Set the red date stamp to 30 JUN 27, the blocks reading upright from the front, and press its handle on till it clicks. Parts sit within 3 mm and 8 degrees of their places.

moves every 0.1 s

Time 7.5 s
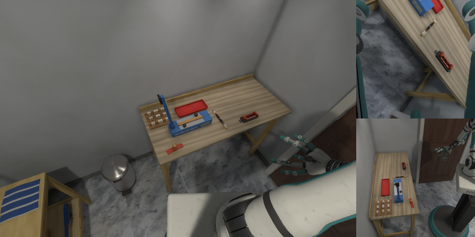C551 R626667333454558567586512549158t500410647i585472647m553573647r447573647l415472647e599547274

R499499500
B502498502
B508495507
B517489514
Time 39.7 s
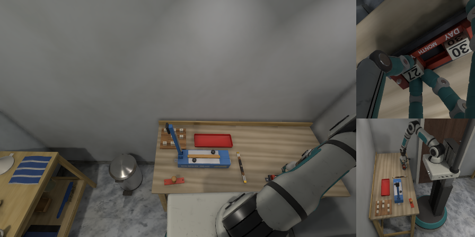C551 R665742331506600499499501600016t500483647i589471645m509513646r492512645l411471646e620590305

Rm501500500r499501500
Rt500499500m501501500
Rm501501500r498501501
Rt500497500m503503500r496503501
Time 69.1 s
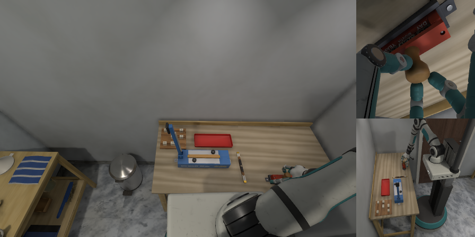C551 R658729329502593536500464593031t500479643i600467640m514522646r487521646l402468642e621577291

Rm501501500l499500499
R499498499t500499500m501501500
R499492496t500494501i505498497m503504500r496504500l494498495
R499483493t500488502i508497494m506507500r494507500l492497494
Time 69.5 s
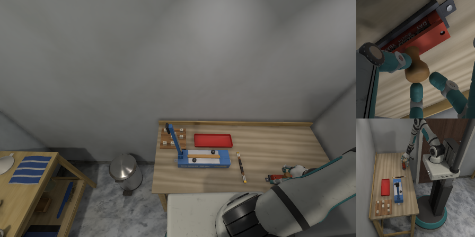C551 R658728329502593536500464593037t500477644i601467639m516523646r485523646l405469643e621576290

R498473490t500485503i509497492m508509501r492509501l486495489
R498465488t500485502i507498494m508509501r492510501l488496491
R498461488t500488501m507508500r493509500
R499460489r495506500
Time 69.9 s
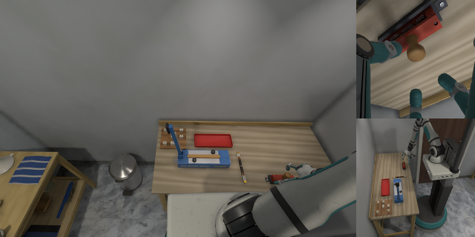C551 R658717325502593536500464593064t500460646i608465634m523532647r477532647l396466637e615565285

R499465491i504499496l496499497
R499472493l496499496
R498481495t500499500l496499496
R499488497l496499496
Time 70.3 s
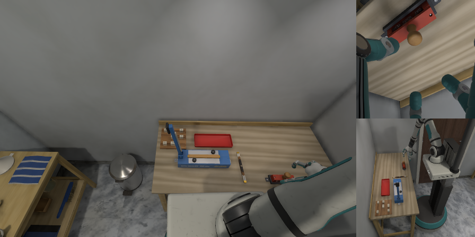C551 R658702322502593536500464593074t500455646i609465633m527536646r473537646l390464632e609556281

R499494499
hold
hold
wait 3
R498500500
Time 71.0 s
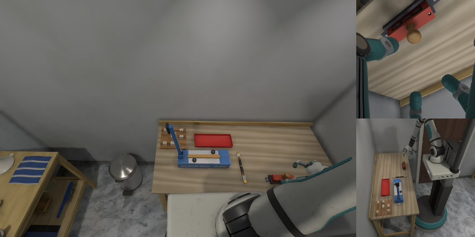C551 R658701321502593536500464593075t500454646i609465633m527536646r473537646l387464629e608555281

hold
R498499500
hold
hold
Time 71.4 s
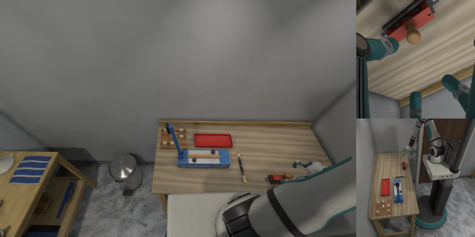C551 R658701321502593536500464593075t500454646i609465633m527536646r473537646l387464629e608555281

hold
hold
hold
hold
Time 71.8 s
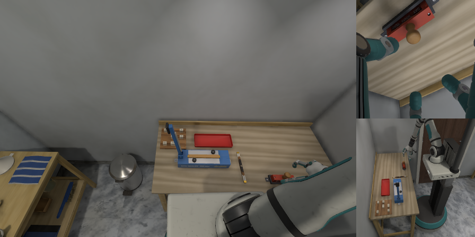C551 R658701321502593536500464593075t500454646i609465633m527536646r473537646l387464629e608555281

hold
hold
hold
hold
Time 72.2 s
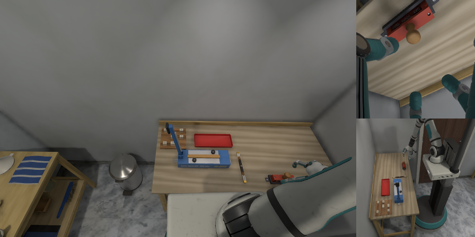C551 R658701321502593536500464593075t500454646i609465633m527536646r473537646l387464629e608555281

done
